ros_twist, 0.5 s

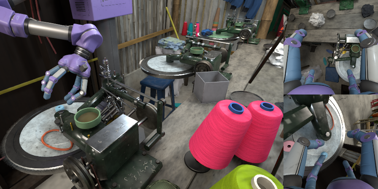R 269 -542 889, -11 -64 -76, -93 -21 31, 105, tips 0 -42 179, 83 0 179, 0 82 179, -42 0 179. L 474 416 1282, 54 20 -82, 62 -75 23, 195, tips 0 110 179, 110 0 179, 0 -110 179, -110 0 179. Camera 895 -852 1260, -50 70 -52, 82 57 -3

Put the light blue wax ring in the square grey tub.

right_twist: {linear: {x: -0.086, y: 0.024, z: -0.036}, angular: {x: 0.09, y: 0.29, z: 0.17}}
right_gripper: {position: 0.105}
right_thumb: {thumb_x: 0.000, thumb_y: 0.000, thumb_z: 0.000}
right_index: {index_x: 0.000, index_y: 0.000, index_z: 0.000}
right_middle: {middle_x: 0.000, middle_y: 0.000, middle_z: 0.000}
right_ring: {ring_x: 0.000, ring_y: 0.000, ring_z: 0.000}
left_twist: {linear: {x: 0.000, y: 0.000, z: 0.000}, angular: {x: 0.00, y: 0.00, z: 0.00}}
left_gripper: {position: 0.195}
left_thumb: {thumb_x: 0.000, thumb_y: 0.000, thumb_z: 0.000}
left_index: {index_x: 0.000, index_y: 0.000, index_z: 0.000}
left_middle: {middle_x: 0.000, middle_y: 0.000, middle_z: 0.000}
left_ring: {ring_x: 0.000, ring_y: 0.000, ring_z: 0.000}
